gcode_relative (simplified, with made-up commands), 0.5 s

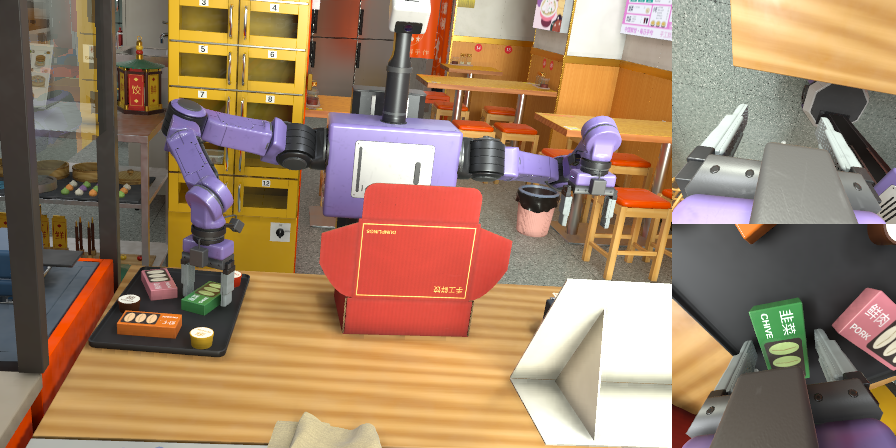R 478 -412 24, 0 0 -100, -40 -92 0, 80. L 246 460 164, 0 1 -100, 0 -100 -1, 94. Base. Camera 1809 -247 650, -94 7 -32, 4 100 8

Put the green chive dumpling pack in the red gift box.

T1 G91 G1 X0.1 Y0.0 Z-0.4 A0.0 B0.0 C0.0 S47.9
